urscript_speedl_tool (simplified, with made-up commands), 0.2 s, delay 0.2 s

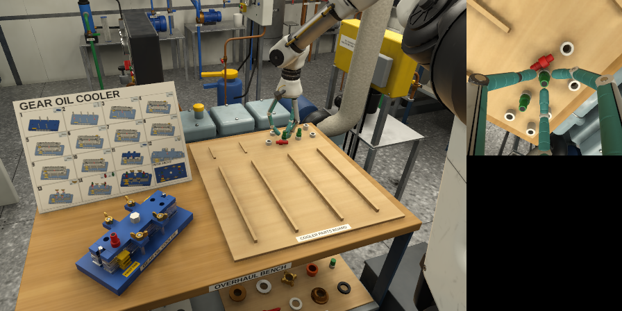R 184 586 1006, 0 100 0, -44 0 90, 28, tips 0 -20 199, 17 10 199, -18 10 200. Base. Camera 1483, 0 56 83, 100 -1 0

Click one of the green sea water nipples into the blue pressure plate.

speedl(in_tool([0.000, 0.000, 0.000, 0.00, 0.00, 0.00]), a=5)
rq_move(231)
set_thumb([0.000, 0.014, 0.000])
set_index([-0.005, -0.003, 0.000])
set_middle([0.011, -0.006, 0.000])
set_base([0.000, 0.000, 0.00])
